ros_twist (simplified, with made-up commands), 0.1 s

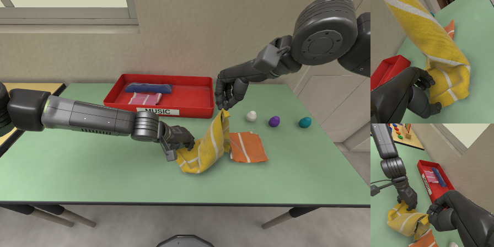R 445 -107 252, -6 6 -100, 77 64 0, 0, tips 13 45 122, 22 56 126, 4 52 125, -13 49 122, -27 51 109. L 456 12 18, 0 0 -100, -57 82 0, 45, tips 15 -17 124, 22 -76 125, 4 -77 125, -13 -77 122, -28 -79 110. Base. Head 0 40. Camera 139 0 516, 68 0 -73, 0 -100 0

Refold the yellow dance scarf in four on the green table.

right_twist: {linear: {x: 0.000, y: 0.000, z: 0.000}, angular: {x: 0.00, y: 0.00, z: 0.00}}
right_gripper: {position: 0.001}
right_thumb: {thumb_x: 0.000, thumb_y: 0.000, thumb_z: 0.000}
right_index: {index_x: 0.000, index_y: 0.000, index_z: 0.000}
right_middle: {middle_x: 0.000, middle_y: 0.000, middle_z: 0.000}
right_ring: {ring_x: 0.000, ring_y: 0.000, ring_z: 0.000}
right_little: {little_x: 0.000, little_y: 0.000, little_z: 0.000}
left_twist: {linear: {x: -0.001, y: -0.001, z: -0.012}, angular: {x: 0.00, y: 0.00, z: 0.00}}
left_gripper: {position: 0.045}
left_thumb: {thumb_x: 0.000, thumb_y: 0.000, thumb_z: 0.000}
left_index: {index_x: 0.000, index_y: 0.000, index_z: 0.000}
left_middle: {middle_x: 0.000, middle_y: 0.000, middle_z: 0.000}
left_ring: {ring_x: 0.000, ring_y: 0.000, ring_z: 0.000}
left_little: {little_x: 0.000, little_y: 0.000, little_z: 0.000}
cmd_vel: {linear: {x: 0.000, y: 0.000}, angular: {z: 0.00}}
head: {pan: 0.00, tilt: 0.00}
